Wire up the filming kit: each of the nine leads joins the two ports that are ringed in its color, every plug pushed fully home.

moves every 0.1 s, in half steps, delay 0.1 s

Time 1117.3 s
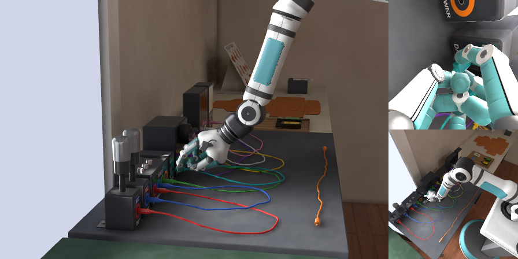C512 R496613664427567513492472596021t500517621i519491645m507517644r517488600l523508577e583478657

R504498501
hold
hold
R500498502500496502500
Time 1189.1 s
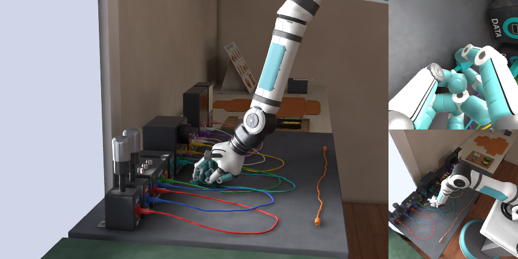C512 R509622660442577528520480596022t500515623i519491647m511519648r514487600l523508578e584479648

Rt500513477i493514493m503484493
Ri495516493m506485493
Ri496517493m507484493
R504502501
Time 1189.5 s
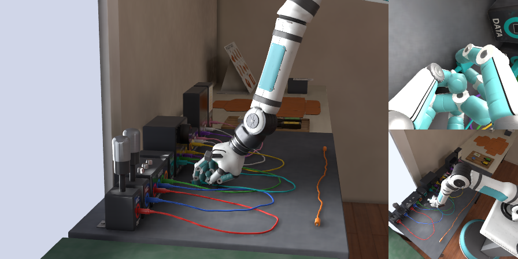C512 R510622660443577528520480596023t500515623i521491646m513520647r514487600l523508578e584479648

R505496503
R503492504
R502488502
R502484502
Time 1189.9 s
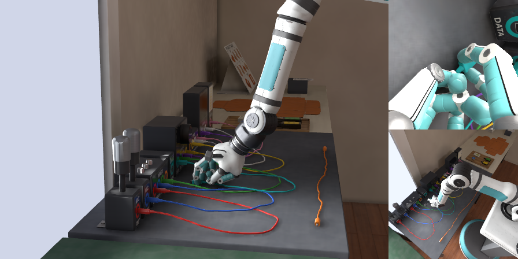C512 R510622660443578528520480596024t500516623i523492646m515520647r514487600l523508578e584479648

R502482502
R502486502
hold
hold
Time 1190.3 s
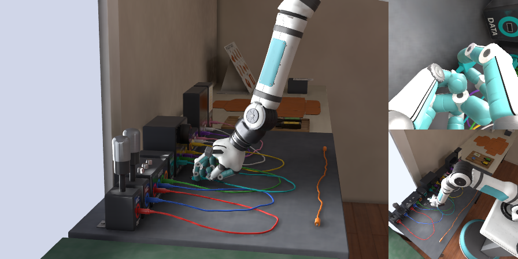C512 R510619660443578528520481596024t500516623i523492646m515521647r514487600l523508578e585476648

hold
R499492504500494502500
R493486505501488504500
R488482510501480504500
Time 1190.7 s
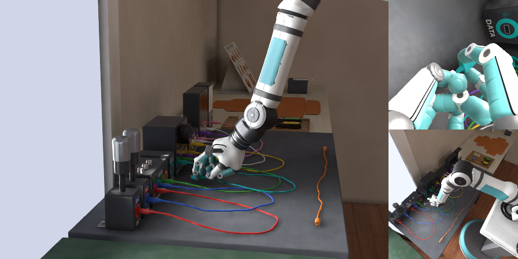C512 R509618660441577525516480597024t500515623i523492646m515520647r514487600l523508578e585475649

R484480511501476504500
R480482512501478504500
R476484511501482504500
R471490509499490504500
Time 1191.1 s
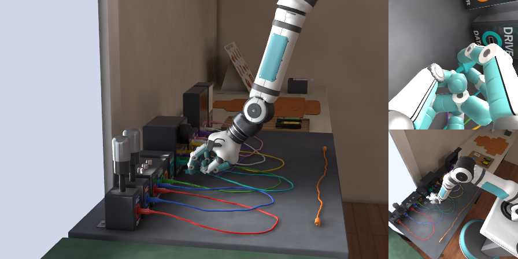C512 R505615662436575517502480598024t500516623i523492646m515520647r514487600l523508578e585474653

R473496507498496502500
R485498505
hold
hold
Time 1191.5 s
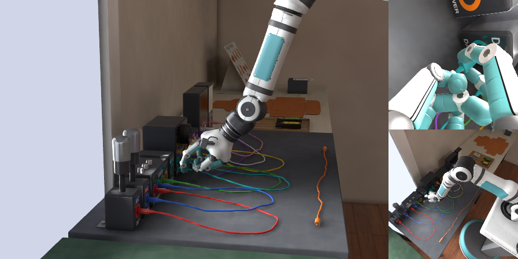C512 R500614663435575515499480598024t500516622i523492646m515520647r514487600l523508577e584475656

hold
R496498501
R490500502
R490500502
R494498503
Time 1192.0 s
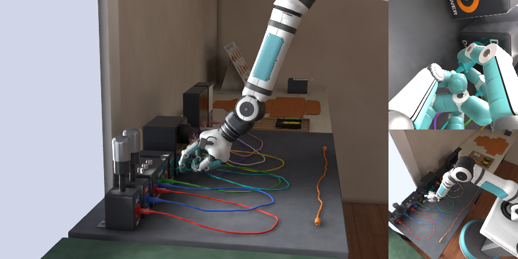C512 R498614663435575515499480598024t500516623i523492646m515520647r514487600l523508577e584476656

R498496502
R498496502500500502500
R496498503
R495498505500502502500
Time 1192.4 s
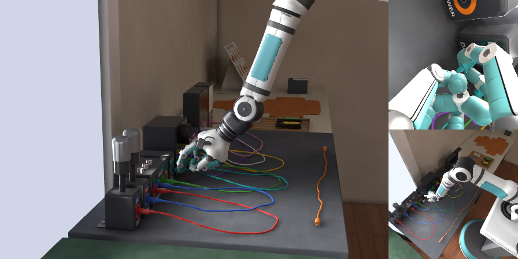C512 R498614663435574515499480598024t500516622i522492645m515520646r514487600l523508577e584476656

R493496503501502504500
R492496501
R490496502501502504500
R489496504501502504500
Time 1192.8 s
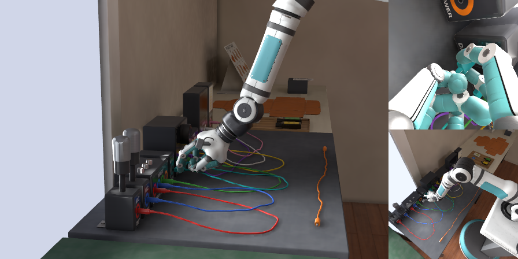C512 R497614663434573516500480598024t500516623i521492645m513520646r515487600l523508577e584477656

R491496504
hold
hold
R493496505498500502500
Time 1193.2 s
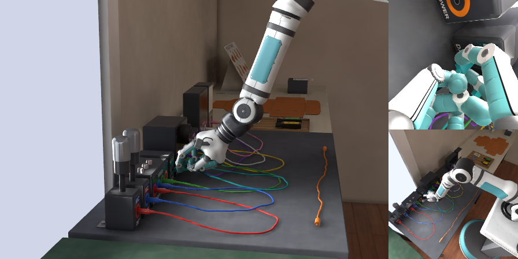C512 R496614663433572516502479598023t500516622i519491644m512520645r515487600l523508577e584477655

hold
R493498505497500505500
R491498506497502505500
R491498504501502504500
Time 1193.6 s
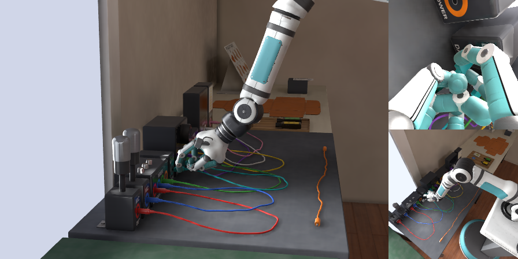C512 R496614664432571516502481598023t500516623i518491643m511519644r515487599l523508577e584478656

R490498502505502503500
hold
R491496504500502502500
hold
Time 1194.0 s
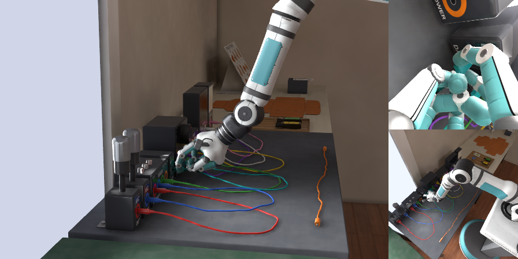C512 R495614664430570518504479598023t500516622i516490643m511519644r515487599l523508577e583479655

hold
R498498502500500498500
R504498501497500496500
R508500500497500494500
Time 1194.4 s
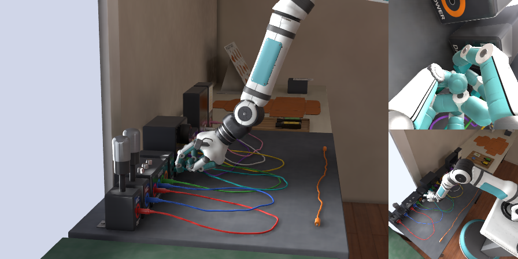C512 R496614664431570518504480598023t500516622i517491643m511519645r515487599l523508577e583478655

R512500500499500494500
hold
R506498499500498498500
hold
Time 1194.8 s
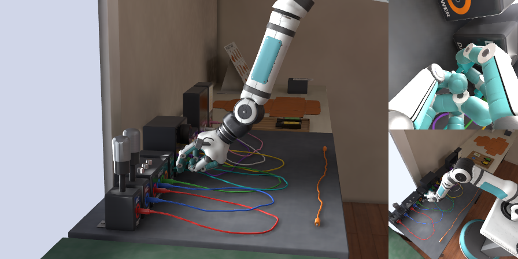C512 R497614663433572517504481598025t500516622i521492645m515520646r515487599l523508577e584477655

R502498502
R502498502500502498500
R502496502499506494500
R502496500499508492500
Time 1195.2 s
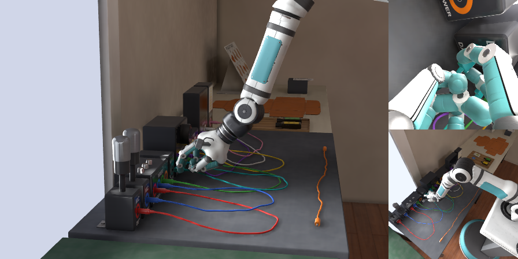C512 R497614663434573517504481598026t500516622i521492645m516521646r515487599l523508577e584477655

R502498500497506494500
R500498502497504496500
R500498502498502498500
R498498502496502503500
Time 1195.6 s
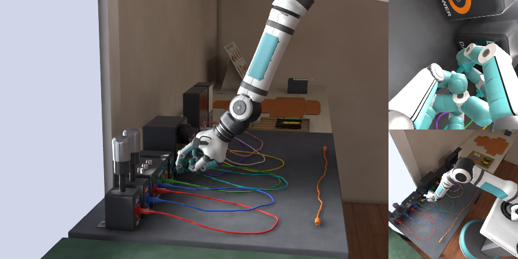C512 R497614663438576518507482598026t500516623i521492645m516521647r515487599l523508577e584476655

R496498503500500502500
R496498503506500501500
R494496503
R494496503498500502500
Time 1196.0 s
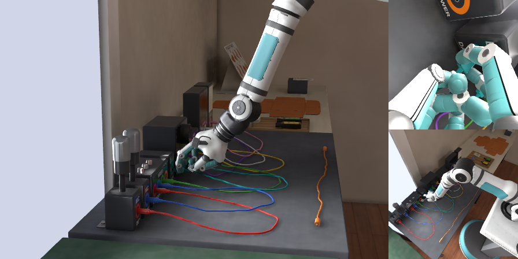C512 R497614663437575520507481598026t500517622i520492644m515521646r515487599l523508577e584477654

R494496503
hold
R496498503500500502500
hold
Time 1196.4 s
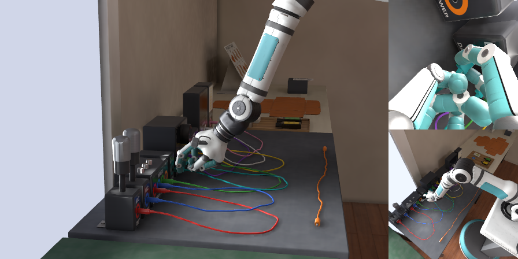C512 R497614663437575519508482598025t500516622i519492644m515521646r515487599l523508577e584477654

hold
R496496503498498502500
R496496503496494503500
R496496503496492503500
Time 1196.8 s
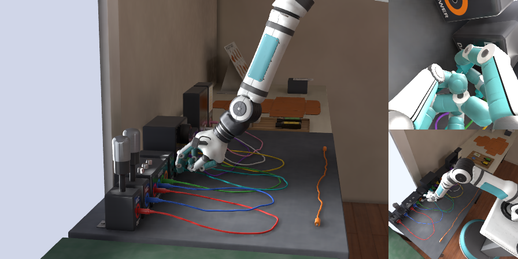C512 R496614663436575517507483598025t500517622i519492644m514521646r515487599l523508577e584477655

R494496503494492503500
R494496503494494503500
R494496501494496503500
hold
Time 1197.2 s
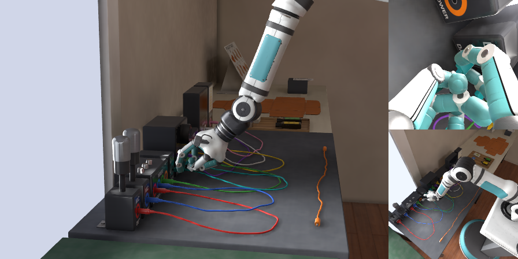C512 R496614663434574512503486599025t500517621i518492644m513521645r515486599l523508577e584477657

hold
hold
R494498501500498502500
R492496501501498504500
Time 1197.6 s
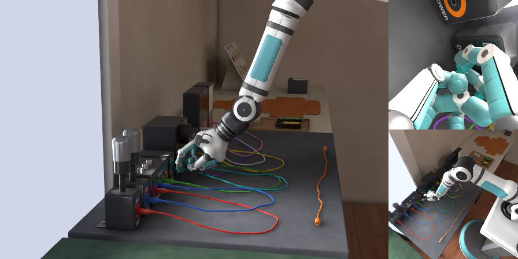C512 R496614663433574511502487599025t500517622i518492644m513521645r515486599l523508577e584477657

R490496502501496506500
R488496502503496506500
R488496502501496504500
R488496502499496504500
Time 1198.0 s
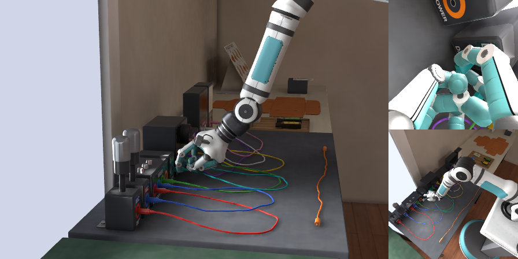C512 R495614663431572511501486599024t500517621i517492643m510520644r515486599l523508577e584478658

hold
R490496502
hold
hold
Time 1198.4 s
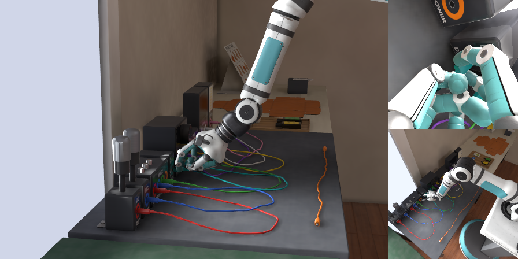C512 R495614663430571510500487599023t500517622i517492643m509520644r515486599l523508577e583478658

R490496502502498502500
R488496502505498503500
R486496503
R486496503502498502500
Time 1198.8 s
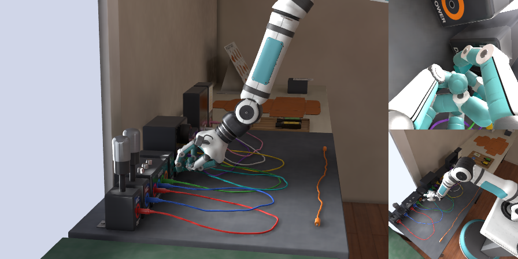C512 R495614663429570511500485599023t500517621i516492642m508520644r515486599l523508577e583478658

hold
hold
R492500501
R494502501500500500500
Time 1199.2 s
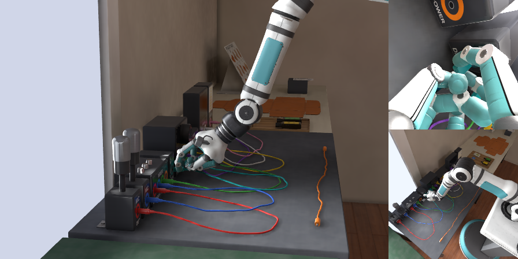C512 R495614663429570511499484599023t500517621i516491642m508520643r515486599l523508576e583478658

R498504500500500498500
R502502500499498496500
R504502499499498494500
R506500499
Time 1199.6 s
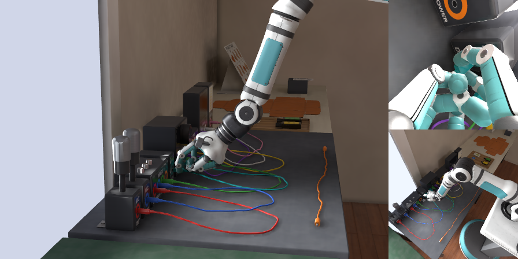C512 R495615663431571511499484599024t500517621i518492643m510520644r515486599l523508576e583478658

hold
hold
R500498500
hold
Ri511496500m506509500
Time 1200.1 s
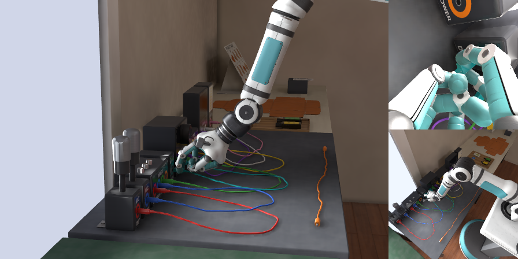C512 R496615663432572511499484599025t500517621i520492644m512521645r515486599l523508576e583478657

Ri509497499m506508499
Ri510497498m506508498
Rt500511479i511496499m506508499
Ri507498502m503503502
